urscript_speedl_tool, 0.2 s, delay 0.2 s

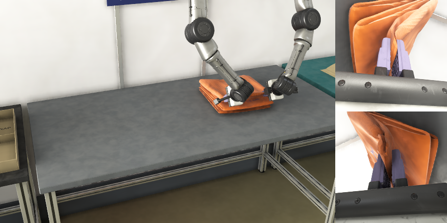R 486 839 1807, -24 57 78, 17 82 -55, 7. L 285 838 1745, -24 58 78, -16 -82 55, 7. Base. Camera 1718, 0 46 89, 100 1 0

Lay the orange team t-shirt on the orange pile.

speedl(in_tool([0.001, 0.003, 0.000, 0.00, -0.02, 0.00]), a=5) # right
rq_move(239) # right
speedl(in_tool([0.000, 0.000, 0.000, 0.00, 0.00, 0.00]), a=5) # left
rq_move(242) # left
set_base([0.000, 0.000, 0.00])
